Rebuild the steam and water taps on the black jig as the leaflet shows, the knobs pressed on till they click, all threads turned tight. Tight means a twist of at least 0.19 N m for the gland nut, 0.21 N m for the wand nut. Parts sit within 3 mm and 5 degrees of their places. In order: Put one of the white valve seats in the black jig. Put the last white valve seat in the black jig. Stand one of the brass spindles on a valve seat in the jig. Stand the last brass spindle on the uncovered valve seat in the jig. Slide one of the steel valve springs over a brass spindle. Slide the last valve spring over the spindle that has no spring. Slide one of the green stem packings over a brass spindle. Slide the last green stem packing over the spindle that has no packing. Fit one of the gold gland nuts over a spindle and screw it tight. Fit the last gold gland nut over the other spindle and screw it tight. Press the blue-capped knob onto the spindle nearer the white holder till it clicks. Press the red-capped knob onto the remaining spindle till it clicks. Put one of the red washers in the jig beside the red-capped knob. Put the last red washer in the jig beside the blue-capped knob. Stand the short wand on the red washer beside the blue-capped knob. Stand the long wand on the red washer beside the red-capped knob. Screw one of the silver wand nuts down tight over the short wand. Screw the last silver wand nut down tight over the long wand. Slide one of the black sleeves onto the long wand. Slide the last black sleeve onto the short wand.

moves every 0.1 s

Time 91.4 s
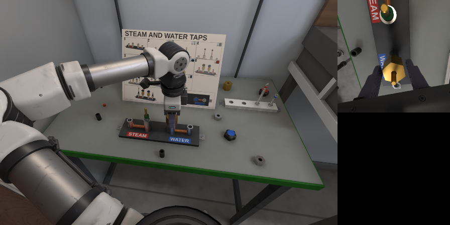C545 R502613346500600500503500600047e429551292 E508546

hold
hold
hold
R500500500500504500500
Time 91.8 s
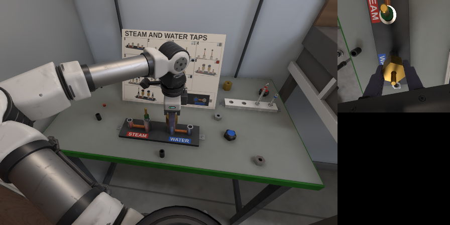C545 R502613346500600500503500600036e429551292 E508546

R500500500500522500500
R500500500500543500490e497517505
R500500500500553500500
R500500500500554500500
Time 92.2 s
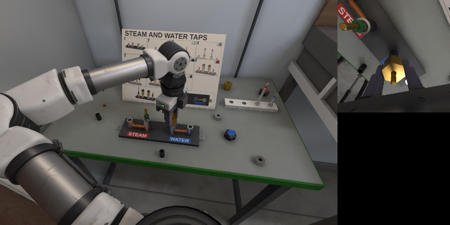C545 R502613346500600500560500580036e428557293 E508546

R500500500500555500500
R500500500500555500500e498519505
R500500500500555500500
R500500500500555500500
